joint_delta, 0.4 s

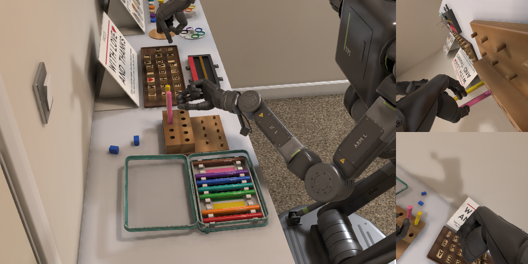R joints 122 50 -118 98 -100 56 -130, 564 -253 252, 0 0 -100, 100 5 0, 0, tips 21 44 80, 18 47 124, 6 44 75, -10 40 67, -22 39 60. L joints 33 10 -58 98 -23 -35 -33, 541 -92 120, 99 5 -14, -5 100 0, 20, tips 15 -30 125, 24 -64 126, 6 -65 126, -10 -40 66, -21 -39 60. Torso joints 278. Base. Camera 574 1014 851, -6 -79 -61, -100 8 -1

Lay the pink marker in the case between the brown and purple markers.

R500501500501500500500500t500501500i500501500m500500500r500500501l500500501 L523485513429495552510488t500494500i500506500m500506500r500500500l500500500 B500500500
